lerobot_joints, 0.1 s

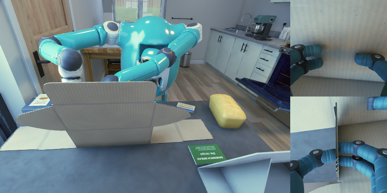R joints 65 70 -48 97 73 -86 -46, 530 -341 111, 22 -6 -97, 8 100 -4, 0, tips 0 -10 130, 12 5 131, -12 5 130. L joints 94 -17 -67 25 67 -76 -28, 474 -219 4, 13 -5 -99, -1 100 -5, 46, tips 0 32 129, 12 -32 131, -12 -31 131. Torso joints 474. Base. Camera 988 -137 498, -86 10 -50, 9 100 4
{"right_j1.pos": 64.6, "right_j2.pos": 70.1, "right_j3.pos": -47.8, "right_j4.pos": 97.3, "right_j5.pos": 73.4, "right_j6.pos": -85.8, "right_j7.pos": -46.0, "right_grip.pos": 0, "right_thumb_x.pos": 0.0, "right_thumb_y.pos": -9.8, "right_thumb_z.pos": 129.6, "right_index_x.pos": 11.5, "right_index_y.pos": 5.4, "right_index_z.pos": 130.8, "right_middle_x.pos": -11.5, "right_middle_y.pos": 4.7, "right_middle_z.pos": 129.6, "left_j1.pos": 94.0, "left_j2.pos": -17.3, "left_j3.pos": -66.9, "left_j4.pos": 25.3, "left_j5.pos": 67.0, "left_j6.pos": -75.7, "left_j7.pos": -27.9, "left_grip.pos": 37, "left_thumb_x.pos": 0.0, "left_thumb_y.pos": 32.2, "left_thumb_z.pos": 129.4, "left_index_x.pos": 11.5, "left_index_y.pos": -31.6, "left_index_z.pos": 130.8, "left_middle_x.pos": -11.5, "left_middle_y.pos": -30.8, "left_middle_z.pos": 130.7, "t1.pos": 473.5, "forward.pos": 0.0, "left.pos": 0.0, "turn_left.pos": 0.0}

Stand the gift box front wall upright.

{"right_j1.pos": 59.0, "right_j2.pos": 74.5, "right_j3.pos": -46.0, "right_j4.pos": 106.1, "right_j5.pos": 72.6, "right_j6.pos": -82.0, "right_j7.pos": -39.5, "right_grip.pos": 0, "right_thumb_x.pos": 0.0, "right_thumb_y.pos": 3.2, "right_thumb_z.pos": 119.9, "right_index_x.pos": 11.5, "right_index_y.pos": -5.1, "right_index_z.pos": 123.4, "right_middle_x.pos": -11.5, "right_middle_y.pos": -4.7, "right_middle_z.pos": 124.0, "left_j1.pos": 92.6, "left_j2.pos": -16.9, "left_j3.pos": -67.1, "left_j4.pos": 25.4, "left_j5.pos": 66.8, "left_j6.pos": -73.8, "left_j7.pos": -28.2, "left_grip.pos": 44, "left_thumb_x.pos": 0.0, "left_thumb_y.pos": 41.9, "left_thumb_z.pos": 135.6, "left_index_x.pos": 11.5, "left_index_y.pos": -31.0, "left_index_z.pos": 131.2, "left_middle_x.pos": -11.5, "left_middle_y.pos": -30.9, "left_middle_z.pos": 130.6, "t1.pos": 472.1, "forward.pos": -0.2, "left.pos": 0.2, "turn_left.pos": 0.0}
